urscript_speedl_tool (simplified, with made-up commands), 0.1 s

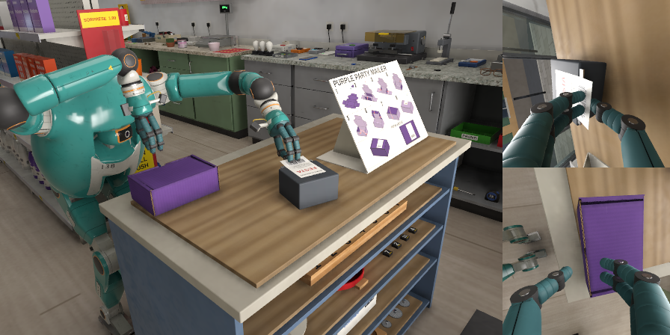R -300 368 1013, 18 98 -8, 59 -17 -79, 40, tips 0 -29 146, 12 28 147, -12 28 147. L 93 417 994, 31 70 -65, -30 72 63, 3, tips 0 11 146, 12 -10 147, -12 -10 147. Base. Camera 513, -2 41 91, 100 5 0

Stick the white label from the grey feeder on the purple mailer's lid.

right: speedl(in_tool([0.000, 0.000, 0.000, 0.00, 0.00, 0.00]), a=5)
right: rq_move(175)
right: set_thumb([0.000, 0.000, 0.000])
right: set_index([0.000, 0.000, 0.000])
right: set_middle([0.000, 0.000, 0.000])
left: speedl(in_tool([-0.001, -0.044, -0.030, 0.00, 0.00, 0.00]), a=5)
left: rq_move(255)
left: set_thumb([0.000, 0.000, 0.000])
left: set_index([0.000, 0.000, 0.000])
left: set_middle([0.000, 0.000, 0.000])
set_base([0.000, 0.000, 0.00])
